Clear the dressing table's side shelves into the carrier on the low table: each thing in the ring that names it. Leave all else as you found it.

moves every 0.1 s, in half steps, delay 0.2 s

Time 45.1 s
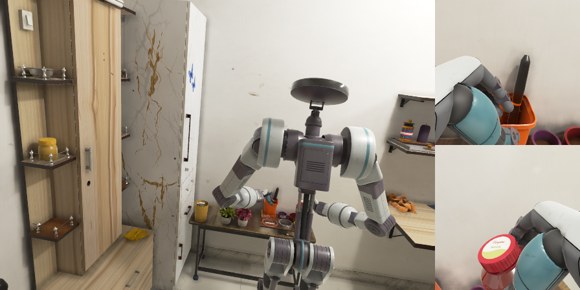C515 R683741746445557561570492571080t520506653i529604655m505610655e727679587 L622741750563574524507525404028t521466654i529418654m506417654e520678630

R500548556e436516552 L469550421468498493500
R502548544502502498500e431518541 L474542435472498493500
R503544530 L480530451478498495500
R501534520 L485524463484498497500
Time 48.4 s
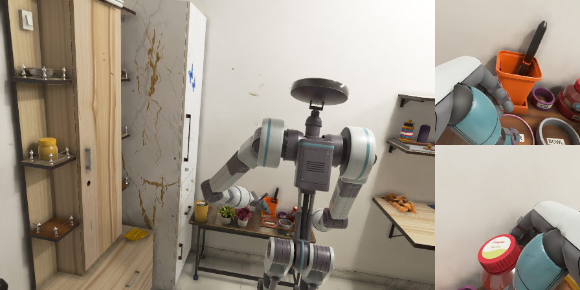C515 R682765758447555564571487569081t521506653i529604655m505609655e680689604 L615752732567574508511500401028t521466654i529417654m506417654e505672625

L466416455500476500500t501508500i500492500m500492500e459506431
Rt500499500i500501500m500501500 L460406455500472500500e459504431
L462408451498472500500t500502500e465504433
Rt500495500i499505500m501504500 L462406451500472500500e470500441
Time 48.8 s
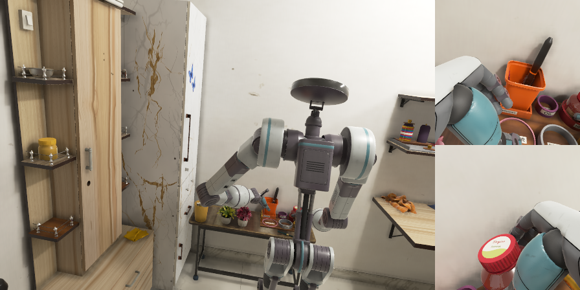C515 R682765757447555564571487569084t521505653i530606655m505612655e679689604 L609737725565574517525500403048t522476653i530408654m506408654e497674612

R504496498t500493500i500512500m501508500 L464406451500472498500e474498447
R515486483t500493500i500513500m501509500 L464408451500472500500e478498453
R527472469i500507500m500504500 L464408453500472500500e482498459
R528458453502504496500 L466404453500474500500e487498464
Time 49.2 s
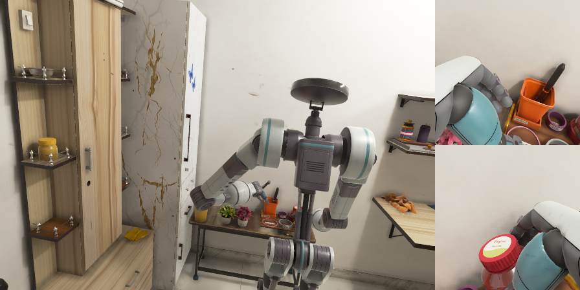C515 R682765757447555564571487569099t521498653i529616655m506618655e682690602 L601718716561574529544500410050t521477653i530407654m506406654e491673601

R520452443504508492500e609502418 L466406451500474500500e491500468
R496452442507514484500e553512418 L466410451498474500500e495504476
R478450453511520478500e487526424 L466412455498474500500e501506482
R464454459513524475500e441534434 L469422461498476500500e506506490
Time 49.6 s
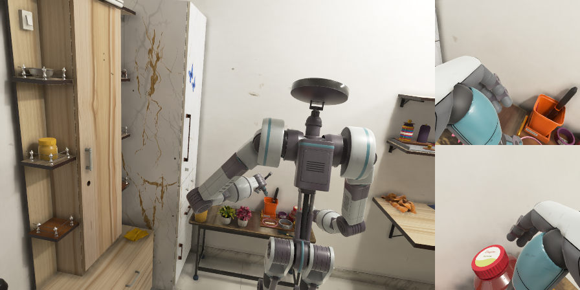C515 R688756748453557567573482566105t521496653i529620655m506620655e702691587 L594699706554574540560500420050t521477653i530407654m506406654e488673594

R467454461513526473500e430530443 L475436467500480500500e508506494
R470446455513526473500e444524444 L483452475500484502500e508506498
R472438447511528476500e472514447 L489466482500488502500
R480428437505524486500e490510438 L494480492
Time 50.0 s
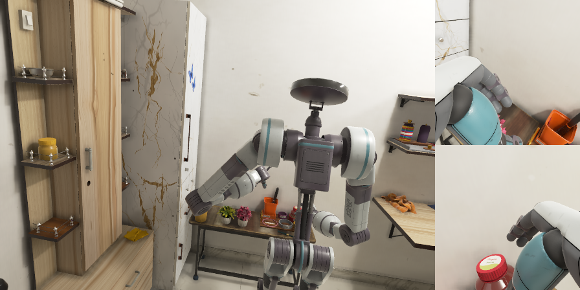C515 R682747740475558578578464552105t521496653i529620655m506620655e692696574 L587685699548574548571499430050t521477653i530407654m506406654e489674592

R489418430498518494500e493508428
R499414426492512504500 L500500500
R507412426488508512500e499504420
R513414423487506517500e513498427
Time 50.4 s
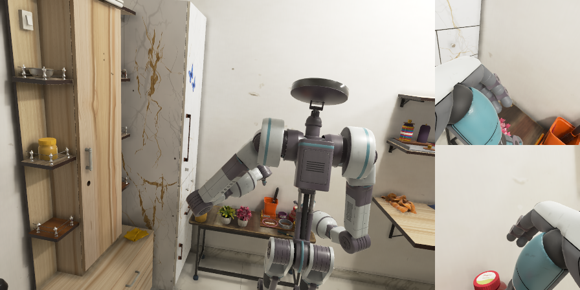C515 R680732726491558581581457539105t521496653i529620655m506620655e690698560 L586681698545574549574500433050t521477653i530407654m506406654e490674592

R515412425485504517500e530492437
R513414425485504517500e538488449
R513414425485504517500i501500500e536488455
R515414425485504517500e532488459
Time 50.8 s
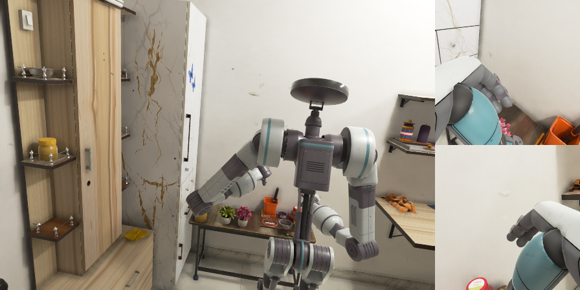C515 R681713709487565575587472540105t521496653i529620655m506620655e695697547 L586681698545574549574500433050t521477653i530407654m506406654e490674592

R515412425485504517500e529488467
R513414425485504517500e525490473
R515418429485504517500e521490479
R514426437487504515500e516492487
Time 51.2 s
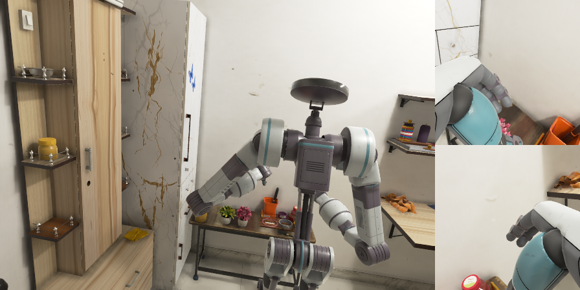C515 R683698695482570569591485539105t521496653i530620655m506620655e701694539 L586681698545574549574500433050t521477653i530407654m506406654e490675592

R512436448488504510500e512494494
R510452460490504508500e508498500
R509464474492502506500
R508482488
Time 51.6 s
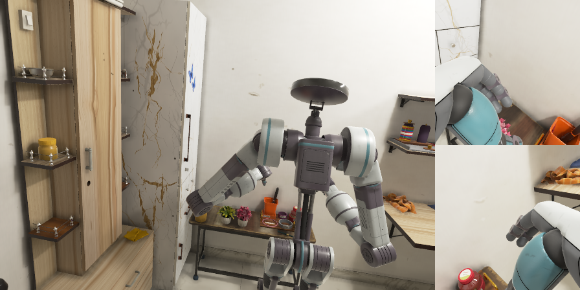C515 R685684682476574563593498537105t521496653i530620655m506620655e704693537 L586681698545574549574500433050t521477653i530407654m506406654e490674592

hold
hold
hold
R500498500
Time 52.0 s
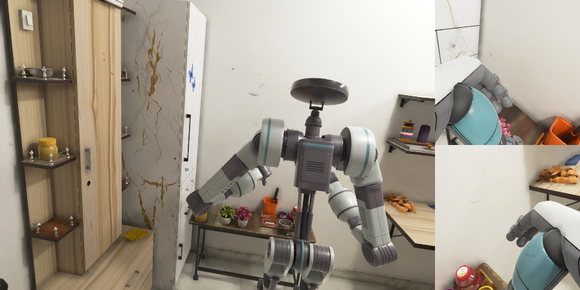C515 R685681680475575562593500537105t521496653i530620655m506620655e705693537 L586681698545574549574500433050t521477653i530407654m506406654e490675592

B500500502
B500501508
B499502517
B498502526
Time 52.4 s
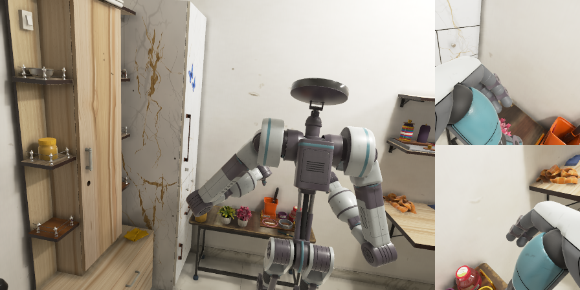C515 R684681681474575562592500538105t521496653i530620655m506620655e705693538 L584681697544574550575500434050t521477653i530407654m506406654e489675591

B498503535
B498503544
B497504553
B497505560
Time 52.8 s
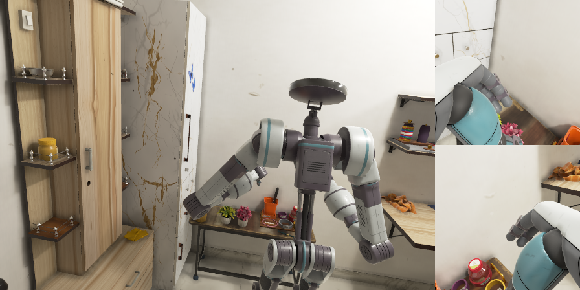C515 R669681687468575559588500548105t521496653i530620655m506620655e705693546 L568681693539574554581500442050t521477653i530407654m506406654e485675580

R500500500 B496506567
B496506573
B495506578
B496506582
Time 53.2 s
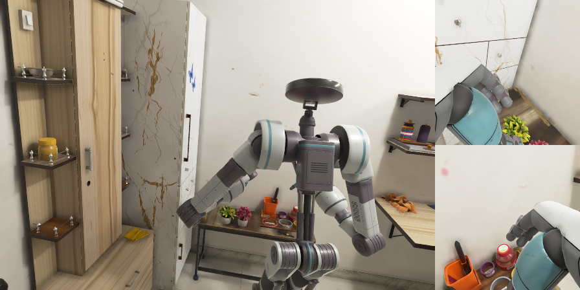C515 R644681693459575553579500561105t521496653i530620655m506620655e702693561 L544681683530574560590500456050t521477653i530407654m506406654e480674555

B495507585
B495507588
B495507589
B495507590
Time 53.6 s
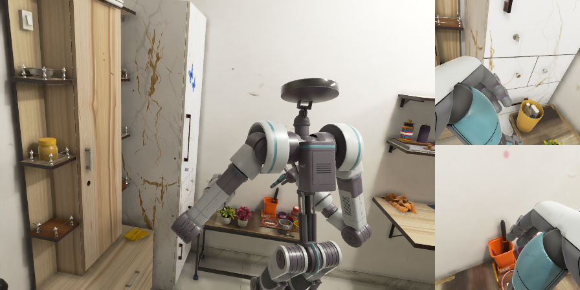C515 R608681696448575542563500578105t521496653i530620655m506620655e695693581 L513681662515574565597500478050t521477653i530407654m506406654e480674523

B495507589
B495507588
B495507585
B495506581
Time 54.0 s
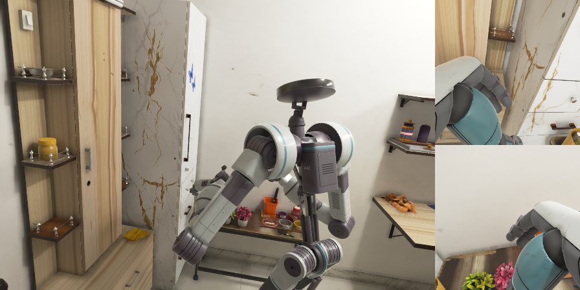C515 R570681688440575528541500591105t521496653i530620655m506620655e682693599 L486681633499574567600500502050t521477653i530407654m506406654e489674490

B496506576
B496506571
B497505565
B497504558
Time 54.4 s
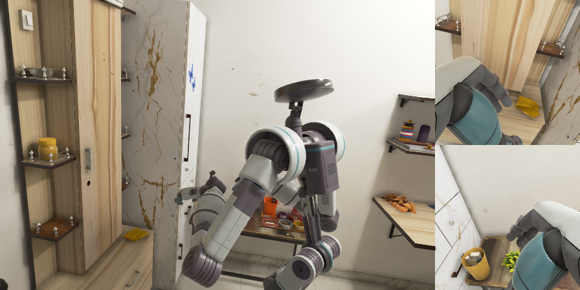C515 R539681675435575514521500598105t521496653i530620655m506620655e668693611 L469681602484574565597500524050t521477653i530407654m506406654e503674463

B497504550
B498504541
B498503532
B499502524
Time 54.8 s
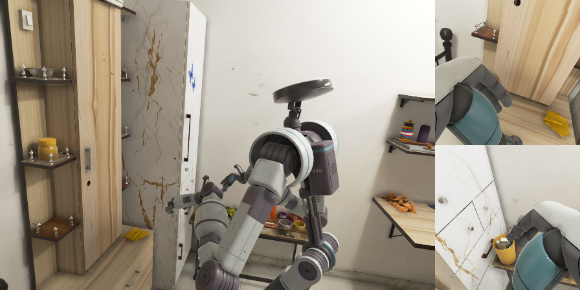C515 R520681662434575504507500600105t521496653i530620655m506620655e657693618 L462681580475574562593500538050t521477653i530407654m506406654e515674447

B499501515
hold
hold
hold
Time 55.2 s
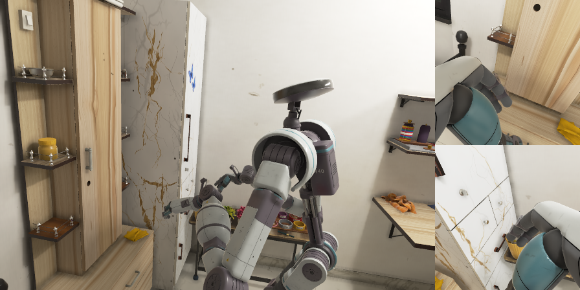C515 R515681657433575501502500600105t521496653i530620655m506620655e654693620 L460681573472574561591500542050t521477653i530407654m506406654e520674443

hold
hold
B501500502
B508501510
B520503523
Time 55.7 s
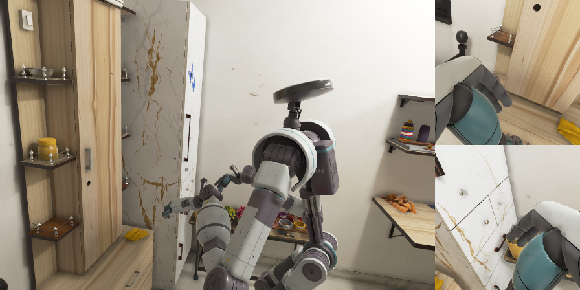C515 R515681657433575501502500600105t521496653i530620655m506620655e654693620 L460681573472574561591500542050t521477653i530407654m506406654e520675443

B535505539
B547508553
B557510564
B563512572
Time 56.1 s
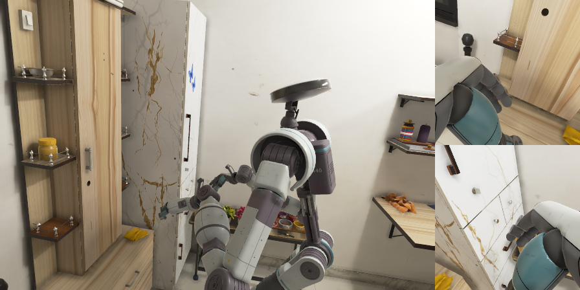C515 R494681653433574495492500600105t521496653i530620655m506620655e635693629 L447681564466574558586500551050t521477653i530407654m506406654e519675440

B567512576
B567513578
B565513575
B560512570
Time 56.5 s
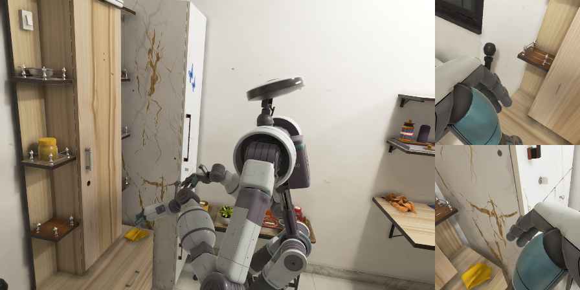C515 R454681640436575483475500597105t521496653i530620655m506620655e591693643 L424681544457574551576500565050t521477653i530407654m506406654e516674434

B553509561
B543507549
B531505535
B517503519
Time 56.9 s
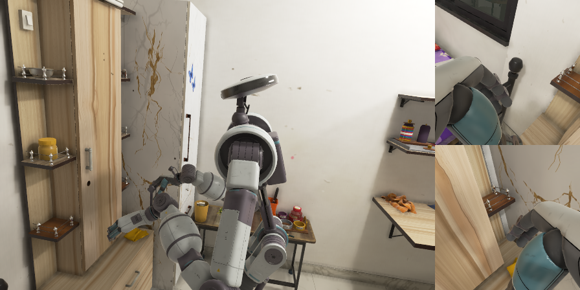C515 R412682617441575471456500590105t521496653i530620655m506620655e553693647 L402682516448575541561499579050t521477653i530407654m506406654e515674429

hold
hold
hold
hold
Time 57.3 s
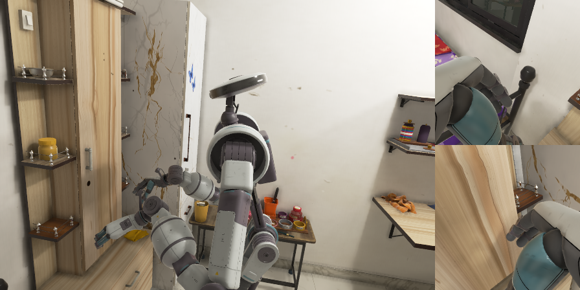C515 R405682612442575469453500588105t521496653i530620655m506620655e545693647 L399681511446574539559499581050t521477653i530407654m506406654e515674427

hold
hold
hold
hold
